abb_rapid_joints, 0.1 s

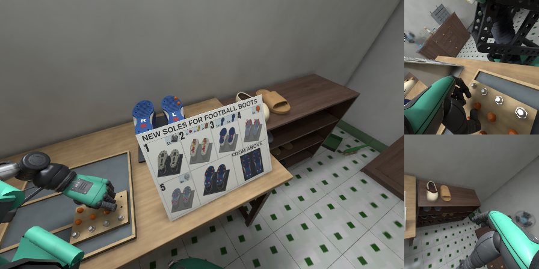R joints -2 128 37 88 117 -77 21, 481 -334 551, 0 0 -100, 100 0 0, 96, tips 15 -12 123, 21 106 124, 4 106 125, -13 107 122, -28 104 102. L joints 85 121 -116 120 120 -57 -102, 192 399 49, 0 0 -100, -19 98 0, 15, tips 17 -26 107, 18 -68 108, 6 -43 74, -9 -40 65, -22 -39 59. Torso joints 258. Base. Head 20 39. Camera 128 30 553, 66 27 -71, 34 -94 -4
T_ROB_R: MoveAbsJ [-1.7,128.2,36.8,88.1,117.3,-77.5,20.5], vmax, fine, tool0;
T_ROB_R: g_MoveTo 96.0;
T_ROB_R: Set_thumb [14.9,-12.0,123.1];
T_ROB_R: Set_index [21.1,105.6,124.2];
T_ROB_R: Set_middle [4.0,106.3,125.3];
T_ROB_R: Set_ring [-12.5,106.7,121.6];
T_ROB_R: Set_little [-28.1,104.4,102.2];
T_ROB_L: MoveAbsJ [85.4,121.2,-115.6,120.3,120.3,-56.7,-101.9], vmax, fine, tool0;
T_ROB_L: g_MoveTo 14.7;
T_ROB_L: Set_thumb [16.9,-26.0,106.9];
T_ROB_L: Set_index [17.6,-67.9,107.9];
T_ROB_L: Set_middle [6.1,-43.4,74.2];
T_ROB_L: Set_ring [-9.5,-40.2,65.5];
T_ROB_L: Set_little [-21.7,-39.1,59.4];
Set_torso [257.7];
Set_base [0.0,0.0,0.0];
Set_head [20.0,39.0];

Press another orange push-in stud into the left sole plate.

T_ROB_R: MoveAbsJ [-1.8,128.3,36.8,88.0,117.3,-77.5,20.6], vmax, fine, tool0;
T_ROB_L: MoveAbsJ [85.5,120.6,-116.3,119.8,120.4,-56.1,-102.2], vmax, fine, tool0;
T_ROB_L: g_MoveTo 14.4;
T_ROB_L: Set_thumb [16.8,-26.0,106.9];
T_ROB_L: Set_middle [6.6,-43.8,74.1];
T_ROB_L: Set_ring [-9.5,-40.3,65.1];
T_ROB_L: Set_little [-21.4,-39.7,58.8];
